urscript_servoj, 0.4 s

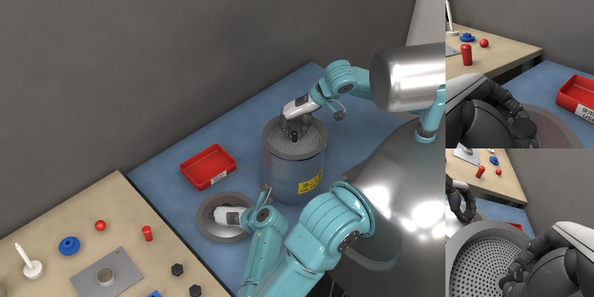R joints 60 18 -52 118 46 -92 26, 440 3 222, 0 0 -100, 68 73 0, 8, tips 15 35 124, 21 60 125, 4 56 125. L joints 6 40 -40 122 -25 -72 134, 456 236 48, 62 -35 -71, -49 -87 0, 23, tips 15 -28 124, 21 -67 125, 4 -66 125. Torso joints 295. Base. Camera -305 686 1283, 58 -34 -74, -57 -82 -6
servoj([1.0526, 0.3152, -0.9140, 2.0573, 0.7997, -1.6053, 0.4597]) # right
rq_move(233) # right
set_thumb([0.015, 0.035, 0.124]) # right
set_index([0.021, 0.060, 0.125]) # right
set_middle([0.004, 0.056, 0.125]) # right
servoj([0.1052, 0.6998, -0.6981, 2.1277, -0.4293, -1.2577, 2.3350]) # left
rq_move(193) # left
set_thumb([0.015, -0.028, 0.124]) # left
set_index([0.021, -0.067, 0.125]) # left
set_middle([0.004, -0.066, 0.125]) # left
set_torso([0.295])
set_base([0.000, 0.000, 0.0000])

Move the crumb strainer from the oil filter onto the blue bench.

servoj([1.1273, 0.3598, -0.8062, 2.1088, 0.9155, -1.7117, 0.4867]) # right
rq_move(255) # right
set_thumb([0.016, 0.045, 0.121]) # right
set_index([0.021, 0.052, 0.122]) # right
set_middle([0.004, 0.052, 0.124]) # right
servoj([0.1052, 0.6990, -0.6988, 2.1282, -0.4308, -1.2591, 2.3344]) # left
rq_move(232) # left
set_thumb([0.017, -0.052, 0.116]) # left
set_index([0.020, -0.051, 0.121]) # left
set_middle([0.004, -0.058, 0.122]) # left
